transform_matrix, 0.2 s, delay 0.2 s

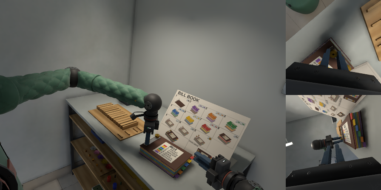R 731 -202 137, 20 98 -7, 0 -7 -100, 14. L 712 59 71, 0 0 -100, 76 65 0, 22. Base. Camera 139 -436 605, 67 65 -36, 72 -68 10
right matrix: 0.980 -0.003 0.198 0.731 -0.198 -0.072 0.978 -0.202 0.011 -0.997 -0.071 0.137; gripper: 0.014
left matrix: -0.652 0.758 -0.002 0.712 0.758 0.652 -0.003 0.059 -0.001 -0.003 -1.000 0.071; gripper: 0.022
base: 0.000 0.000 0.000

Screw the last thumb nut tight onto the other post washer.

left matrix: -0.669 0.743 -0.002 0.712 0.743 0.669 -0.001 0.059 0.000 -0.002 -1.000 0.070; gripper: 0.034
